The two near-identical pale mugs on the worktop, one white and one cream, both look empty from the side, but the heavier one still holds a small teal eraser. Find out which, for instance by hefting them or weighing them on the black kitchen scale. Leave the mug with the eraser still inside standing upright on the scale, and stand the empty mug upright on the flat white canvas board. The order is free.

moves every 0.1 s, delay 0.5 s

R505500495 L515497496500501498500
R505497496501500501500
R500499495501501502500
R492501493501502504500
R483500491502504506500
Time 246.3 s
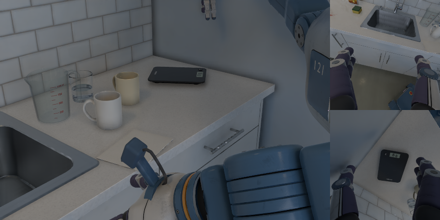C524 R543569625506600499507499400126t500425646i512574647m488574647e585529560 L481578346430551550553489584126t500575645i512426647m488426647e601519300

R473500489502506509500
R465500485502508513500
R456500481500511516500
R449498475498513518500
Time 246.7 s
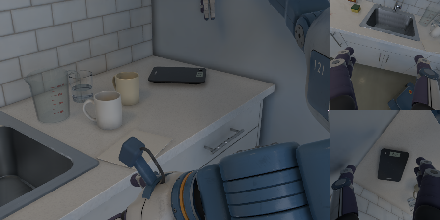C524 R541569625503600500505500400126t500425646i512574647m488574647e585528559 L481578346432552551553488584126t500575645i512426647m488426647e600517301

R442496469495516520500
R436494461490519523500
R432492454485522524500
R432491448480524524500
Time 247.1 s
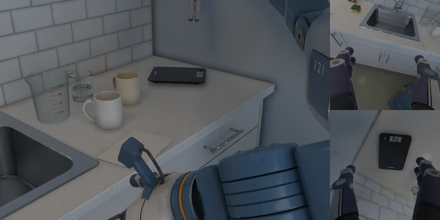C524 R524568622488599503494502400126t500425646i512574647m488574647e585527559 L481578346432552551553488584126t500575645i512426647m488426647e600517301

R435489443474526523500
R438488438467529522500
R443487437462531519500
R449488438456532516500
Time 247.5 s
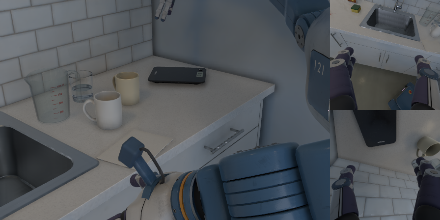C524 R495566609460592499470486406126t500425646i512574647m488574647e583525558 L481578346432552551553488584126t500575645i512426647m488426647e600517301

R456490441451534512500
R463494445447536508500
R472501452446536505500
R482508460446536501500
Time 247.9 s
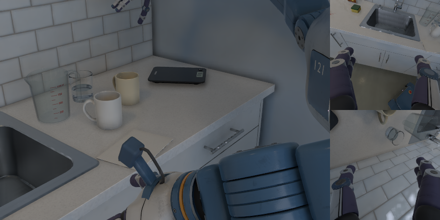C524 R465561586432572486448440439126t500425646i512574647m488574647e580521555 L481578346432552551553488584126t500575645i512426647m488426647e600517301

R491512469444538500500
R501514481443540501500
R510520495448545500500
R520532501452546493500
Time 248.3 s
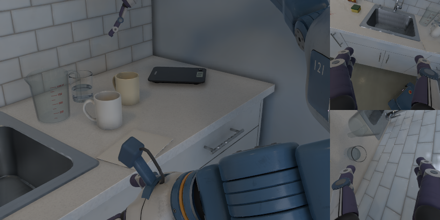C524 R445558564415549481447417520126t500425646i512574647m488574647e577519553 L481578346432552551553488584126t500575645i512426647m488426647e600517301

R533539501454545489500
R541541501458544489500
R543536502472539490500 L517497496
R543526500488529489500
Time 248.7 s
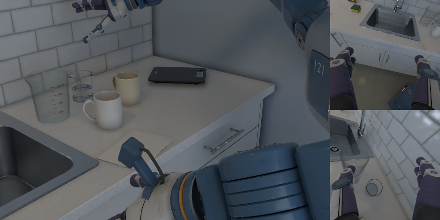C524 R437566556407537499485465592126t500425646i512574647m488574647e573518551 L481578346432552551553488584126t500575645i512426647m488426647e600517301

R543519499498521487500
R542514499501517487500
R541511500502515488500
R538508501502512490500
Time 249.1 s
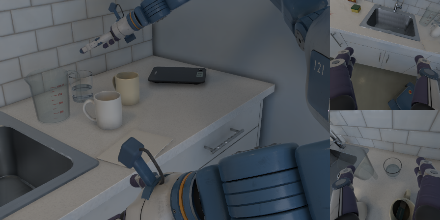C524 R450584554421556525540516590126t500425646i512574647m488574647e574516551 L481578346432552551553488584126t500575645i512426647m488426647e600517301

R532506503502510491500
R525503504502508493500
R518501503501505495500
R512500503
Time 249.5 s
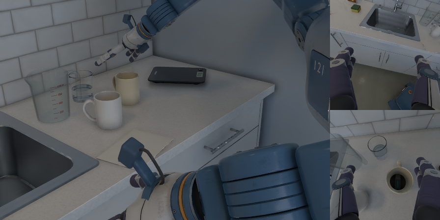C524 R466592551440569542563508577126t500425646i512574647m488574647e575513549 L481578346432552551553488584126t500575645i512426647m488426647e600518301

R508499504500501499500
hold
hold
hold
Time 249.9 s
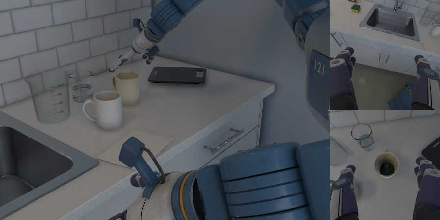C524 R475594551452573549571500570126t500425646i512574647m488574647e575511547 L481578346432552551553488584126t500575645i512426647m488426647e600518301

hold
hold
R507498504
hold
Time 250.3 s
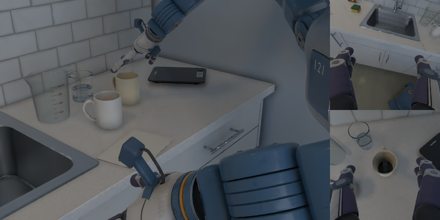C524 R476594551453573549572500570126t500425646i512574647m488574647e575511547 L481578346432552551553488584126t500575645i512426647m488426647e600518301

hold
hold
R503507505500502500500t500505500i500494500m500494500
R501515507500503500500t500512500i500488500m500488500
R499520507500504499500t500512500i500489500m500489500
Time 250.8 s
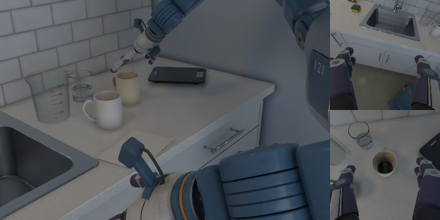C524 R476594551453573549572500570126t500425646i512574647m488574647e575511548 L481578346432552551553488584126t500575645i512426647m488426647e600518301

R498520507500505499500t500510499i500489499m500489499
R498520507500505500500t500507500i500489500m500489500
R499520507500504500500t500506500i500489500m500489500
R499519508t500505500i500488500m500488500
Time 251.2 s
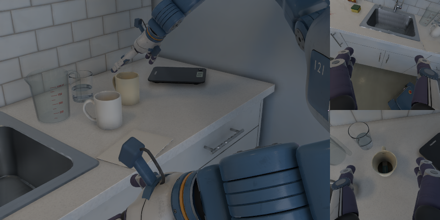C524 R476596551453573549573500569125t500428646i512570647m488570647e573511546 L482578346432552551553488584126t500575645i512426647m488426647e600518301

R499519509501501500500t500506500i500489500m500489500
R500518509t500507500i500489500m500489500
R500515508t500508500i500489500m500489500
R502508506t500509500i500500499m500495500
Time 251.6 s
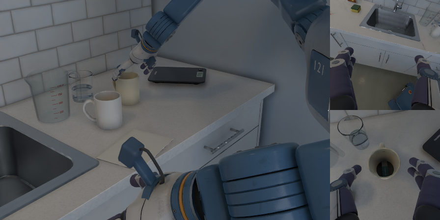C524 R473605553457574552577500564097t500441646i512555647m488555647e563510541 L481578346432552551553488584126t500575645i512426647m488426647e600518301

Rt500509500i500502500m500502500
R505500503t500507500i500494499m500494499
Rt500516499i500484499m500484498
Rt500523497i500477497m500475496
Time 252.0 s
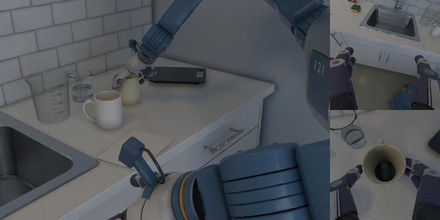C524 R471613555457573553577499563078t500448646i512543647m488543647e557513538 L481578346432552551553488584126t500575645i512426647m488426647e600518301

Rm500477496
Rt500527496i500477496m500476496
hold
hold
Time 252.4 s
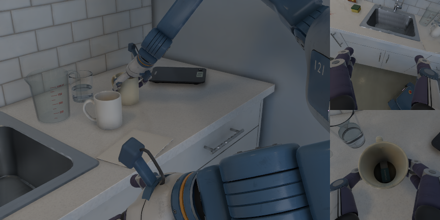C524 R471614556457573553577500563072t500453646i512542646m488542647e557514538 L481578346432552551553488584126t500575645i512426647m488426647e600518301

hold
R504491503
R504483503
R505474503
R506471502
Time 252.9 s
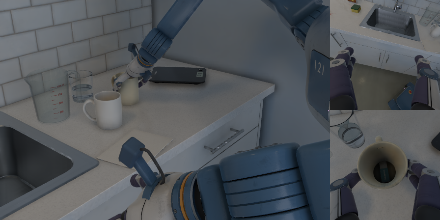C524 R471614556457573553577500563070t500453646i512540647m488540646e557514539 L481578346432552551553488584126t500575645i512426647m488426647e600518301

R506479502
R506490503
Rm500481497
hold
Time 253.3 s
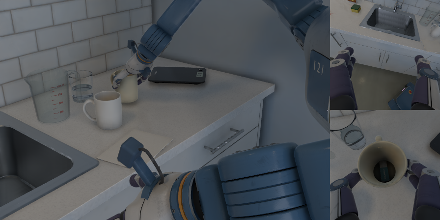C524 R470609556457573553577499563069t500453646i512540647m488538647e560512539 L481578346432552551553488584126t500575645i512426647m488426647e600518301

hold
hold
hold
R506497503
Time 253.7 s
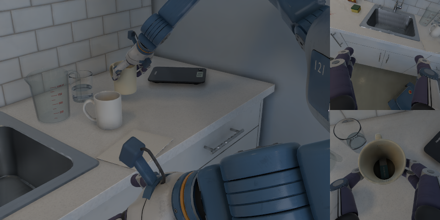C524 R471604556457573553577500563068t500453646i512540647m488537646e563510540 L481578346432552551553488584126t500575645i512426647m488426647e600518301

hold
hold
hold
R511498508500505500500
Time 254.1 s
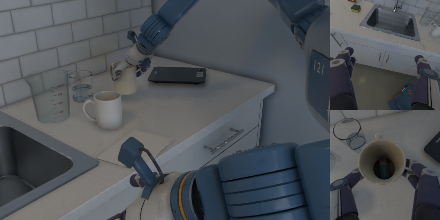C524 R471604556457573553577499563068t500453646i512540647m488537647e563510540 L481578346432552551553488584126t500575645i512426647m488426647e600518301

R516497515500509500500
R522497524500514500500
R526497529500518499500
R527497531500520499500
R528496531500520499500
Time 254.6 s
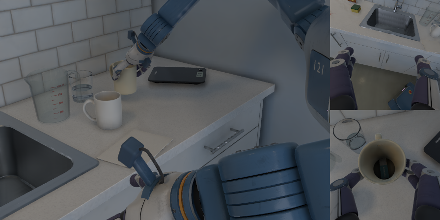C524 R471604556457573553578499563068t500453646i512540647m488537647e563511541 L481578346432552551553488584126t500575645i512426647m488426647e600518301

R528496532499520499500
R529496532499521499500
R528496532500520500500
R529496532500520500500
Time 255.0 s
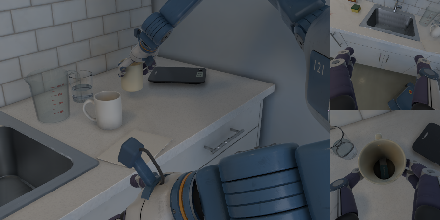C524 R478604565469574560589500546068t500453646i512540647m488537647e566514545 L481578346432552551553488584126t500575645i512426647m488426647e600518301

R530495533500521499500
R530495533500520499500
R531495534499520499500
R532495535499520500500
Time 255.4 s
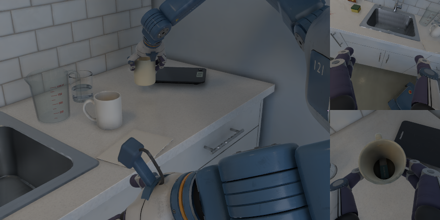C524 R488604577487575565598500519068t500453646i512540647m488537647e570518550 L481578346432552551553488584126t500575645i512426647m488426647e600518301

R533495536500520500500
R535496536500519499500
R534499535500517499500
R531504531500513500500
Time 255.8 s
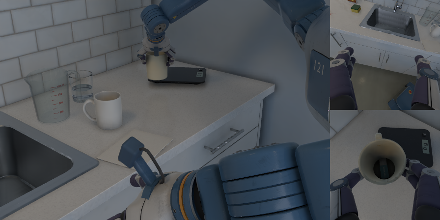C524 R498604590506576565600499491068t500453646i512540647m488537647e573523553 L481578346432552551553488584126t500575645i512426647m488426647e600518301

R523509520500508500500
R517511510
R511506502
hold
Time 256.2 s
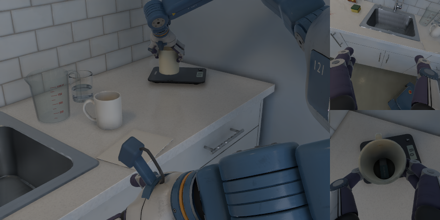C524 R509604604523577559594499465068t500453646i512540647m488537647e575529557 L481578346432552551553488584126t500575645i512426647m488426647e600518301

hold
hold
R509497501t500520498i500482497m500486498
Rt500507500i500494500m500495500
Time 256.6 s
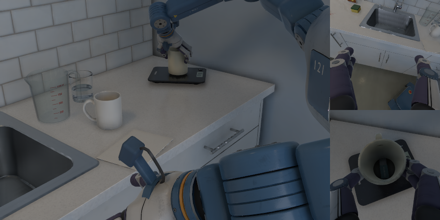C524 R515609611529578556590499456068t500453646i512540647m488537647e575532558 L481578347432552551553488584126t500575645i512426647m488426647e600518301

R509496501t500499500i500501500m500501500
Rt500497500i500503500m500503500
Rt500495500i500505500m500505500
Rt500483499i500519499m500523499
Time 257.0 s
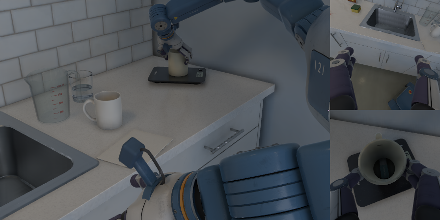C524 R515609611528577557590499456068t500453646i512540647m488537647e575532558 L481578346432552551553488584126t500575645i512426647m488426647e600518301

Rt500487500i500519500m500523500
Rt500492500i500514500m500517500
hold
R508491498t500501500i500501500m500501500
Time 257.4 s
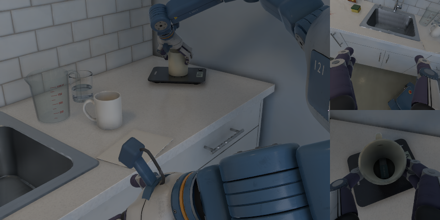C524 R515609611528577557590499456074t500450646i512543647m488539647e575532558 L481578346432552551553488584126t500575645i512426647m488426647e600518301

R507481494
R504469488
R501459482501500499500
R497459474502498499500
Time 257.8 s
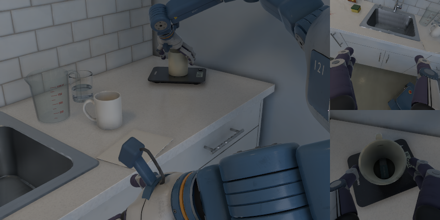C524 R515609611528577557590499456107t500437646i512561647m488561647e575532558 L481578346432552551553488584126t500575645i512426647m488426647e600518301

R491470463501493498500
R487482455500488498500
R485495451500485498500
R485502451500483498500
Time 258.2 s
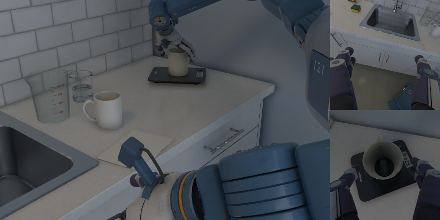C524 R513601607528577557590499456106t500438646i512561647m488561647e576528557 L481578346432552551553488584126t500575645i512426647m488426647e600518301

R485505452500481499500
R485505452500480500500
R485505454500480500500
R485504457500481500500
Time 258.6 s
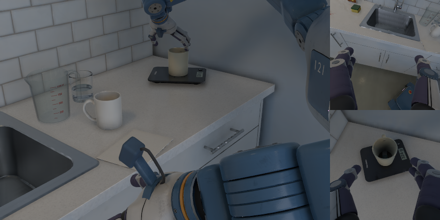C524 R505590591522576562595499468106t500438646i512561647m488561647e573517551 L481578346432552551553488584126t500575645i512426647m488426647e600518301

R485504458500480500500
R485504459500480501500
R486504460500480501500
R486504461500480501500
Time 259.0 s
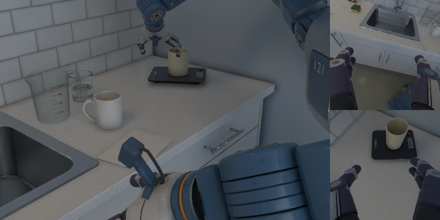C524 R496592571506574567600498494106t500438646i512561647m488561647e568508541 L481578346432552551553488584126t500575645i512426647m488426647e600517301

R485504460500479501500
R485504461499480501500
R485504461499480501500
R484504461499480501500
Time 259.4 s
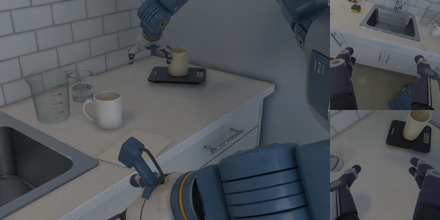C524 R487593554487573567598498521106t500438646i512561647m488561647e562500529 L481578346432552551553488584126t500575645i512426647m488426647e600517301

R484503460499480500500
R484503460499480500500
R484503460499481500500
R486504464499483500500
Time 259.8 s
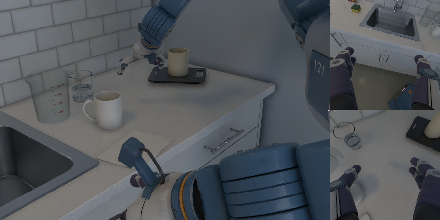C524 R479595537468573561588499548106t500438646i512561647m488561647e558494515 L481578346432552551553488584126t500575645i512426647m488426647e600517301

R488503470499486500500
R492502480499490500500
R497501490
hold
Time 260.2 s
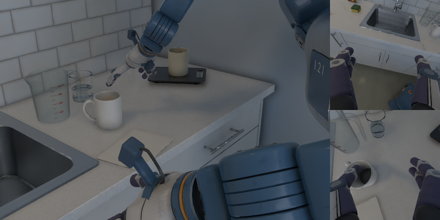C524 R471597520453573550572499570106t500438646i512561647m488561647e555491501 L481578346432552551553488584126t500575645i512426647m488426647e600517301

hold
hold
hold
hold
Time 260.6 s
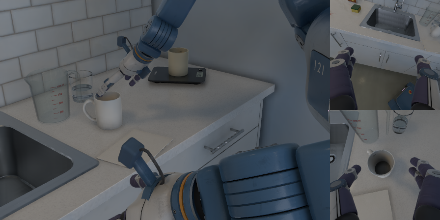C524 R466598509445573541559499581106t500438646i512561647m488561647e553491493 L481578346432552551553488584126t500575645i512426647m488426647e600518301

R503500502
hold
R502500502
hold
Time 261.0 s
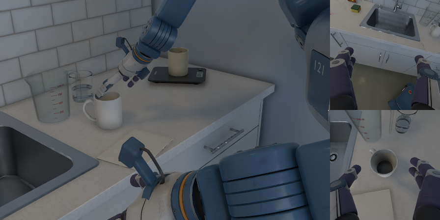C524 R466598509445573540559500581106t500438646i512561647m488561647e553491493 L481578346432552551553488584126t500575645i512426647m488426647e600518301

hold
R499512503t500505500i500496500m500497500
R496524506t500512500i500489500m500489500
R492533508i500489500
R491533509t500508500i500489500m500490500
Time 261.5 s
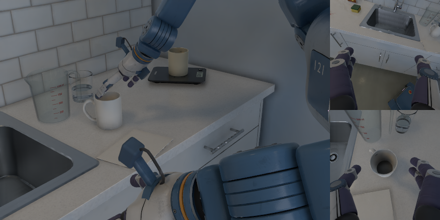C524 R465598509445573540559500581106t500438646i512561647m488561647e553491494 L481578346432552551553488584126t500575645i512426647m488426647e600518301

R493528508t500504500i500489500m500489500
R497520506t500504500i500489500m500489500
R500510504t500505500i500489500m500489500
Rt500507500i500496500m500496500
